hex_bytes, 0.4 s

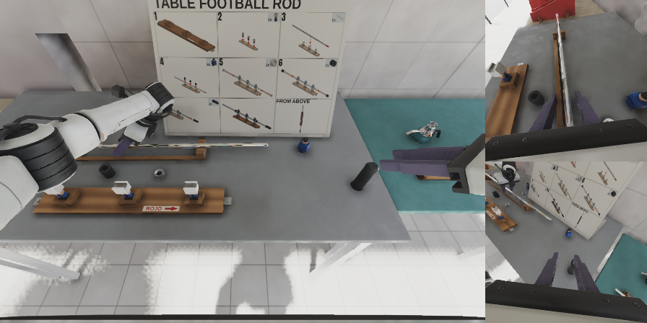R 332 364 288, -41 70 58, 82 0 57, 38. L -399 511 463, -71 71 -1, -1 0 100, 46. Base. Head 0 52. Camera 1350, 0 79 62, 100 0 0

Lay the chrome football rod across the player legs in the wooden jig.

800800800800800800B3A7EE7F9852800800800A3A800800800800800
